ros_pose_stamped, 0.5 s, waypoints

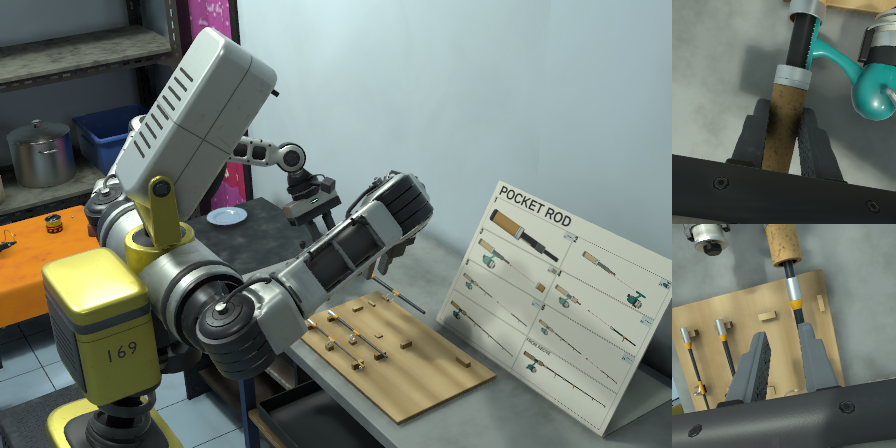R 495 85 104, -3 34 -94, 100 -2 -4, 26. L 511 271 73, 19 -39 -90, -98 1 -21, 25. Base. Camera -353 -1099 936, 48 75 -45, 83 -55 -3
right_pose: {position: {x: 0.4950, y: 0.0849, z: 0.1039}, orientation: {x: -0.706, y: -0.686, z: -0.111, w: 0.135}}
right_gripper: {position: 0.0256}
left_pose: {position: {x: 0.5114, y: 0.2714, z: 0.0733}, orientation: {x: 0.670, y: -0.708, z: 0.212, w: 0.068}}
left_gripper: {position: 0.0247}
base: {forward: 0.0000, left: 0.0000, turn_left: 0.000}

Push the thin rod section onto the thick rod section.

right_pose: {position: {x: 0.4082, y: 0.0760, z: 0.0691}, orientation: {x: -0.699, y: -0.694, z: -0.121, w: 0.122}}
left_pose: {position: {x: 0.5111, y: 0.2713, z: 0.0739}, orientation: {x: 0.670, y: -0.708, z: 0.213, w: 0.069}}
left_gripper: {position: 0.0003}
